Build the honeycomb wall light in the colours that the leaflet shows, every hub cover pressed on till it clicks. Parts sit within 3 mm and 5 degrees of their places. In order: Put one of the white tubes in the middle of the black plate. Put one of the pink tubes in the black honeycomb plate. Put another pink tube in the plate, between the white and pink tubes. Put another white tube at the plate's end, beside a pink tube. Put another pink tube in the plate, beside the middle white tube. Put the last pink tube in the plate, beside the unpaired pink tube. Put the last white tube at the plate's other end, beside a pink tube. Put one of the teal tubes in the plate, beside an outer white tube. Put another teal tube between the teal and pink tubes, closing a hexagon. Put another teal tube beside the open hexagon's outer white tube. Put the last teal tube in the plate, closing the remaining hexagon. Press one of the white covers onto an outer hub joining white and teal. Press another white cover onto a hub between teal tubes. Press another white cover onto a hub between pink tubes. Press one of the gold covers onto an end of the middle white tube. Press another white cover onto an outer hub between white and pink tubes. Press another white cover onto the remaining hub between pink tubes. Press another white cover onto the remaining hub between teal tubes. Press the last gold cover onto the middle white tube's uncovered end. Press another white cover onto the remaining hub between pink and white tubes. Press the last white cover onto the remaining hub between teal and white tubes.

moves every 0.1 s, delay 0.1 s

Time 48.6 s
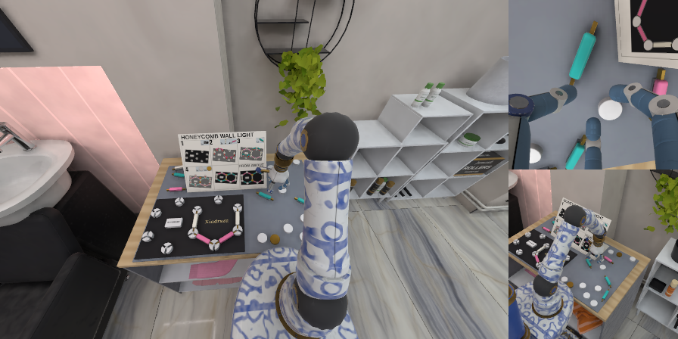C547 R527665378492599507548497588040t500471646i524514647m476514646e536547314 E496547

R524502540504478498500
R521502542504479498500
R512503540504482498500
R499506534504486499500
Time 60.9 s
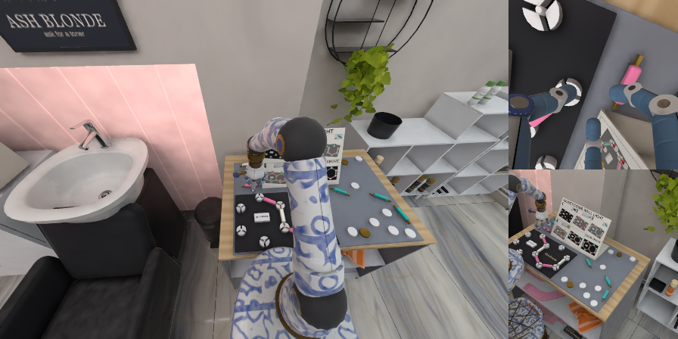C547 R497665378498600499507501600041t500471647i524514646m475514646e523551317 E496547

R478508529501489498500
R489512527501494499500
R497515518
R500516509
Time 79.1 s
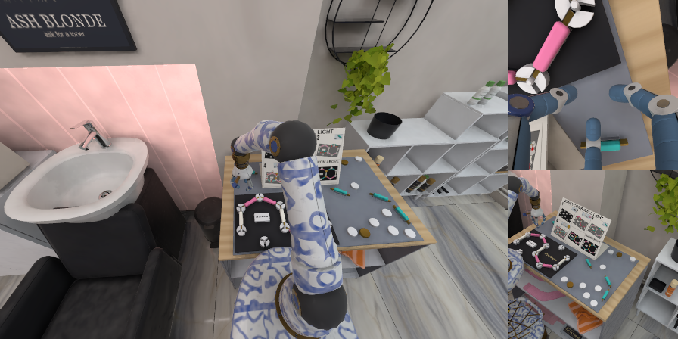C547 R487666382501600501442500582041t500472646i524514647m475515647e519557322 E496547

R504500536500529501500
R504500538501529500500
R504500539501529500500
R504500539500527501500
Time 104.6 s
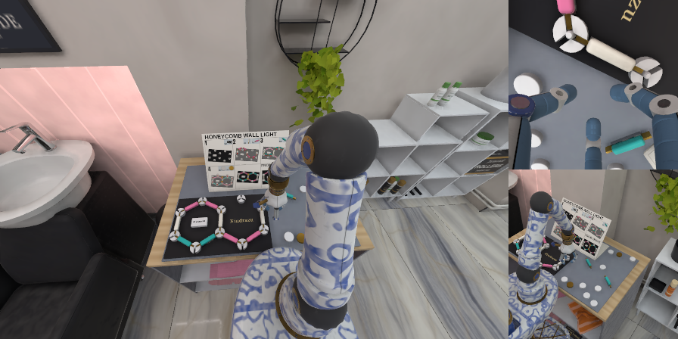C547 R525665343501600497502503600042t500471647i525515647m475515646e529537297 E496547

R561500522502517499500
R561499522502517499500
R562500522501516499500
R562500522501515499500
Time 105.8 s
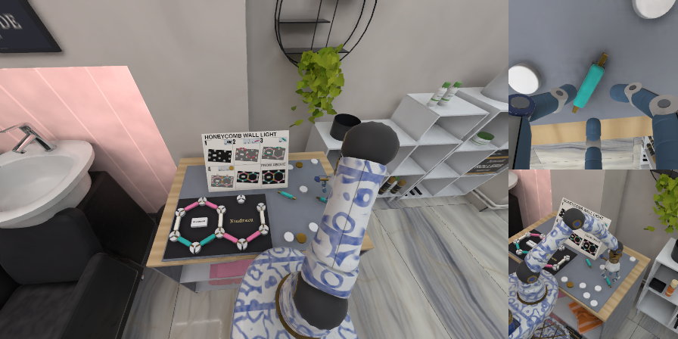C547 R591671367500600499554501584042t500471647i525515647m475515646e557553316 E496547

R500501500
hold
hold
R498506498500498499500
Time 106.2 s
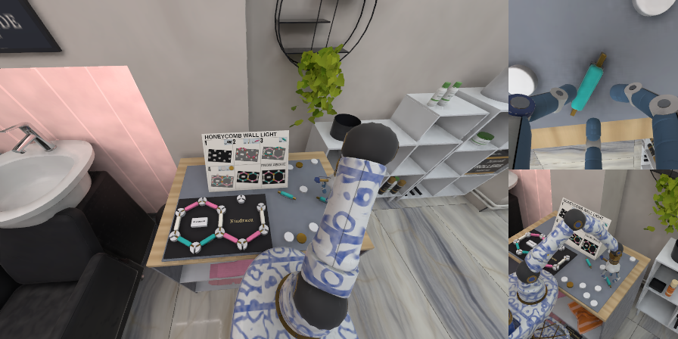C547 R591672367500600500554500584042t500471647i525515647m475515646e558554317 E496547

R497512497500496499500
R498514499500496500500
R499513499500497500500
R500508500500498500500
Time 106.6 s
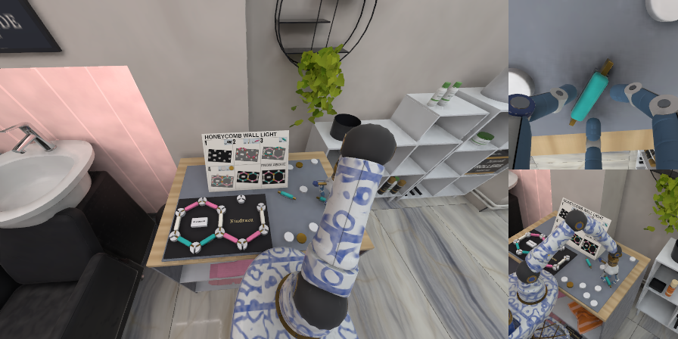C547 R590677366501600500550500586042t500471647i525515647m475515646e559555319 E496547

hold
R500500500
hold
Rt500504500i497498500m502499500
Rt500510500i492495500m507496500
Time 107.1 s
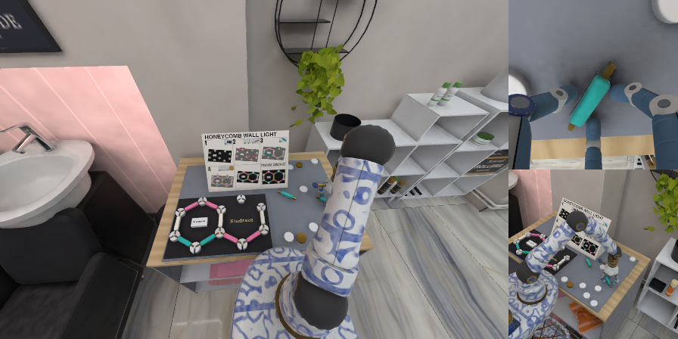C547 R590679366501600500549500587041t500472647i525515647m475515646e559556319 E496547

Rm508495500
Rt500505498i494497498m505497498
Rt500507497i490494496m509494496
Rt500507497
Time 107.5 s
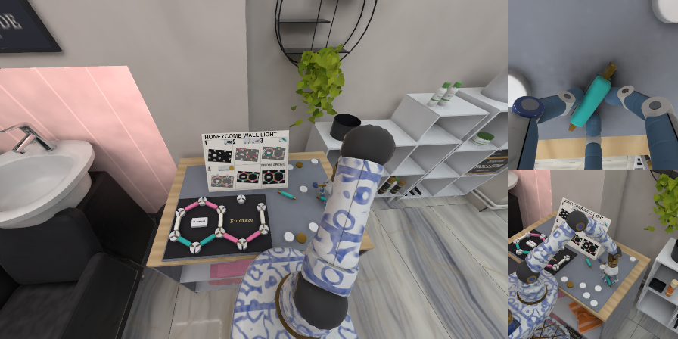C547 R590679366501600500549500587026t500479647i518511646m482511646e559556319 E496547

Ri494495498m506496498
Ri496496497m505496498
hold
hold
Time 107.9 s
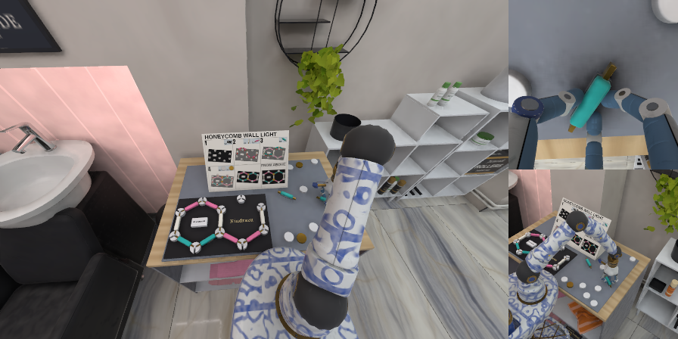C547 R590679366501600500549500587020t500480646i514510645m486510645e559556319 E496547

R499489500i497496498
R497479500
R487472499
R474470498
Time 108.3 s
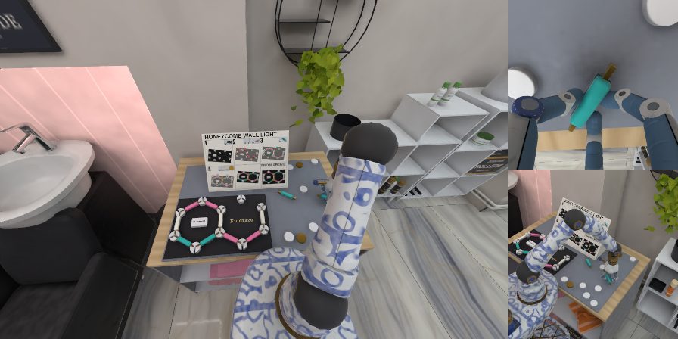C547 R587671366501600500549500587020t500480647i514509644m486510645e556552316 E496547

R459480498499499500500
R449493498498498501500
R445499498
R444500497499499501500
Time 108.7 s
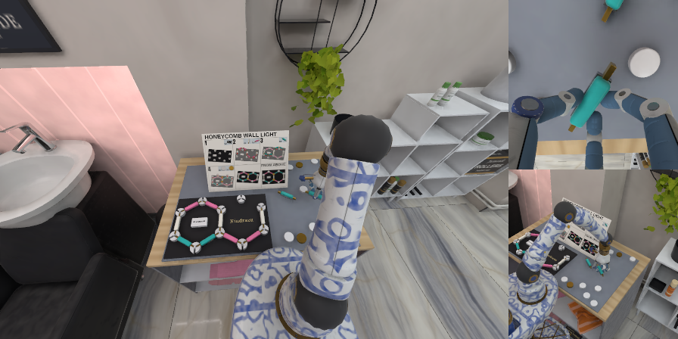C547 R569666365500600499548501588020t500480647i514509644m486510645e548547312 E496547

R444500498499499502500
R444500498498499502500
R444500498
R443500497499498501500
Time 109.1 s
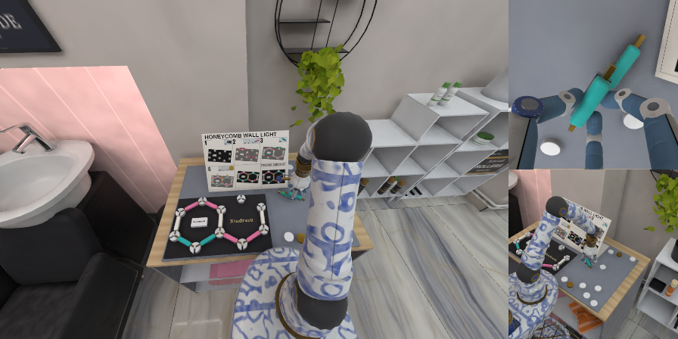C547 R544666364499600497546503589020t500480647i514509644m486510645e537544310 E496547

R444500497499498502500t500507497i498496499m502496498
R445500497499499502500
R445500498499499501500
R445500498499499501500
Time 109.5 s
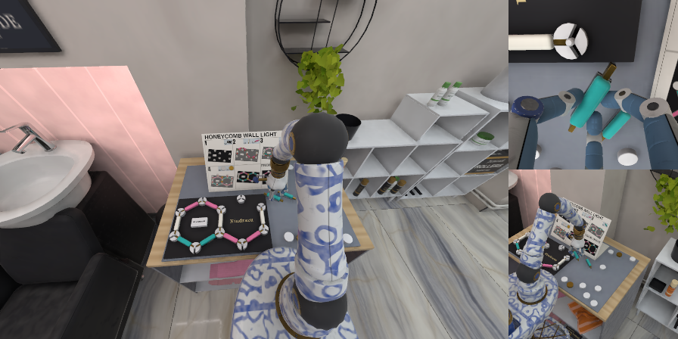C547 R519666363498600496544505589020t500480646i514510645m486510644e527544309 E496547

R451502498499499501500
R458505498499499501500
R470510499
R483513500
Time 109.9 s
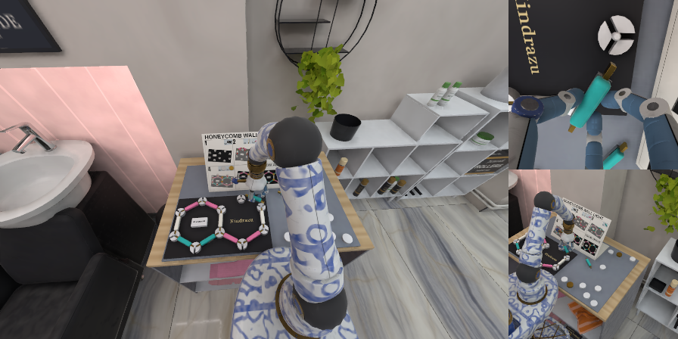C547 R498668362498600494543506590020t500480646i514510645m486510644e516547311 E496547

R494509499500500501500
R499503500
hold
hold
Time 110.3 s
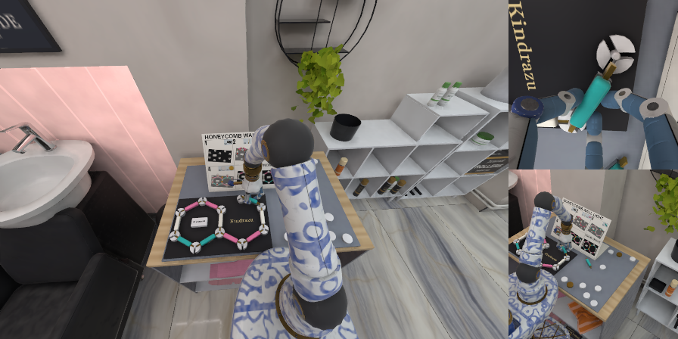C547 R496671361497600494543507590020t500480646i514510645m486510644e515549312 E496547

hold
R501501500
R500503500
R500504500
R500504500
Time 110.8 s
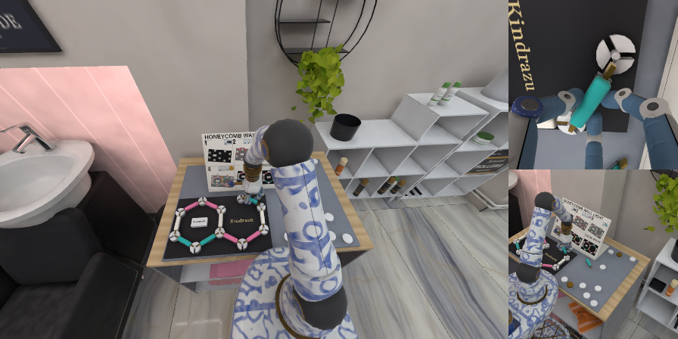C547 R496672361497600494543507590020t500480646i514510645m486510644e515549313 E496547

R500504500
R500505500
R500505500
R500504500
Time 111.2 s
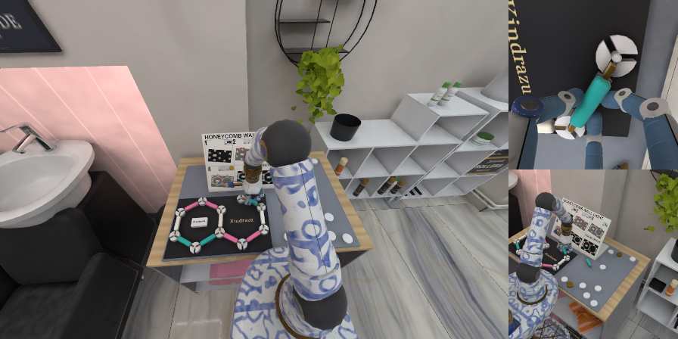C547 R496674362497600494543507590020t500480646i514510645m486510644e515550314 E496547

R500504500
R500505500i498496499m502495499
R500505500
R500504500
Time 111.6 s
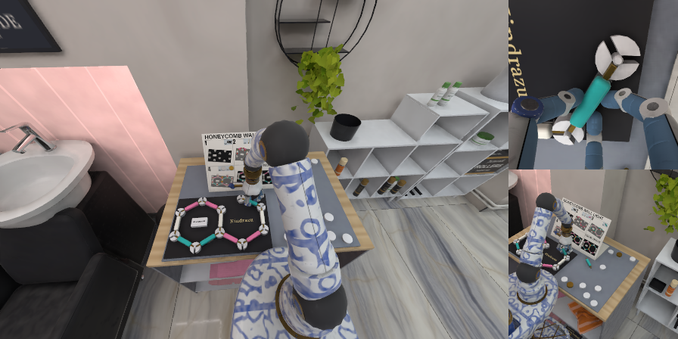C547 R496676362497600494543507590020t500480646i514510645m486510644e514551315 E496547

R500502500i496496498m503497498
hold
hold
Rt500503499i498498499m501498499
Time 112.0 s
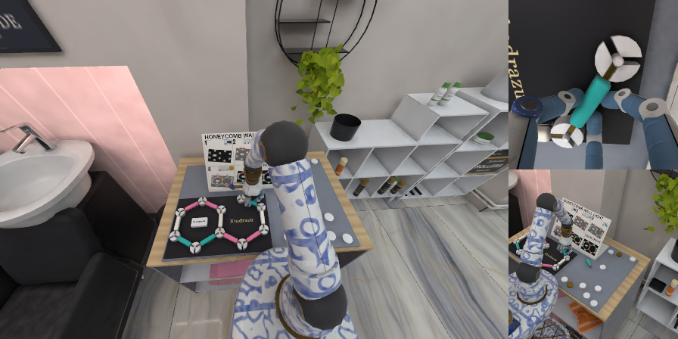C547 R496677362497600494543507590019t500480646i513510645m486510644e514552316 E496547

Rt500499500i501500500m500499500
Rm499500500
Rt500499500i502501500m498501500
Rt500498500i502501500m497501500
Rt500497499i503501500m497501500
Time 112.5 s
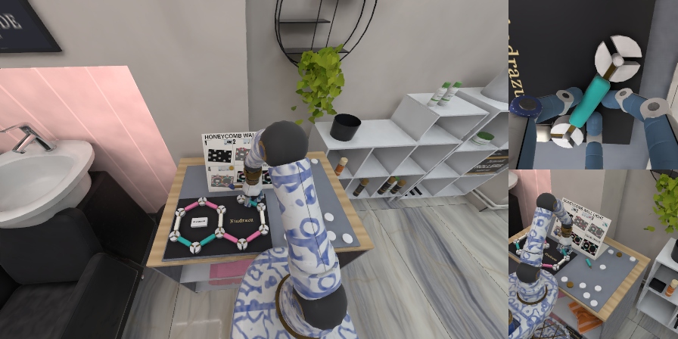C547 R496677362497600494543507590023t500478647i515511645m485510644e514552316 E496547

Rt500493500i508503501m493503501
Rt500495500i508503501m493503502
Ri507503501
Rt500499500m496502501
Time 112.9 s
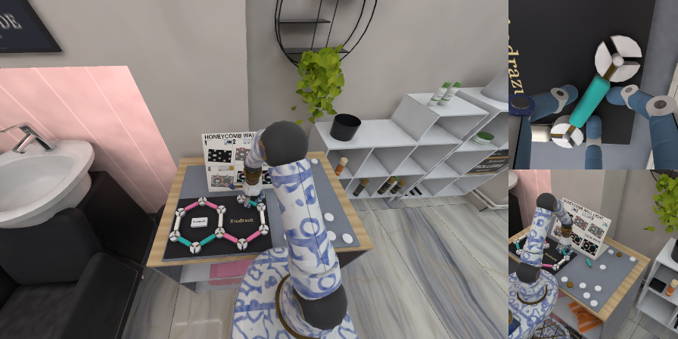C547 R496677362497600494543507590036t500472647i522513646m478513646e514552316 E496547

R500495500
R501487500
R507479501
R517474504
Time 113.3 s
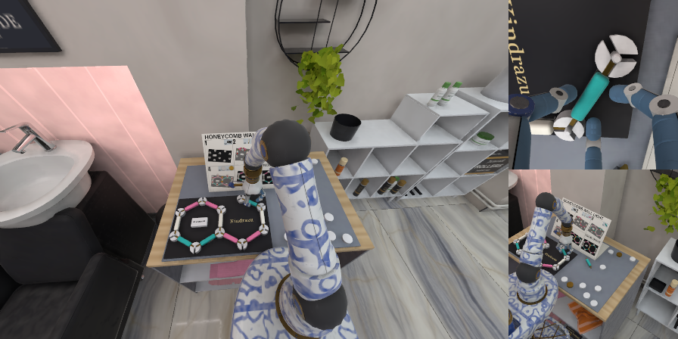C547 R497673362497600494543507590041t500471647i524514646m476515646e515550314 E496547

R530478508501500500500
R542488511502501499500
R548496512
R550499513502500499500
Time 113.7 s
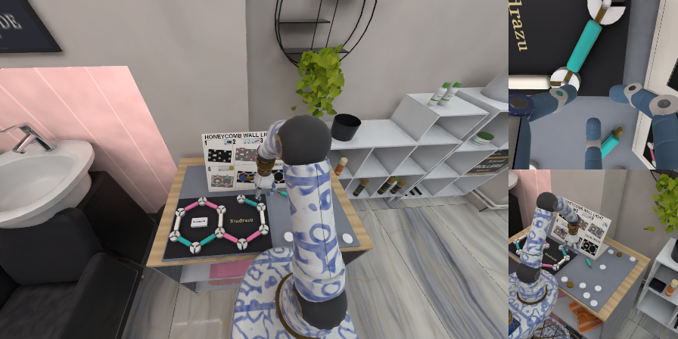C547 R511666366497600496544505590041t500471647i524515646m476515646e522546311 E496547

R550500513502500498500
R549500512502500498500
R546503511
R539507510502500499500
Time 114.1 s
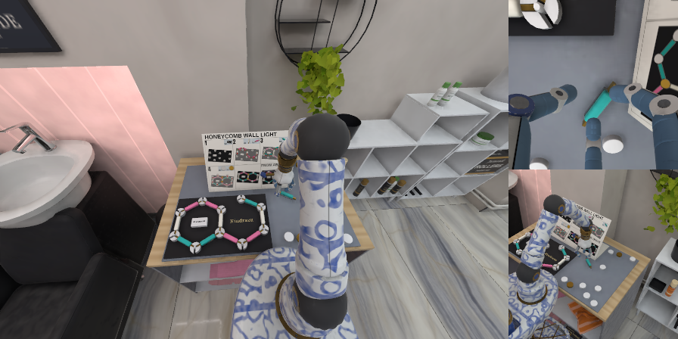C547 R533666371499600499544502590041t500471647i524515646m476515646e530546313 E496547

R528512507
R515517504
R505515501500500499500
R501506501
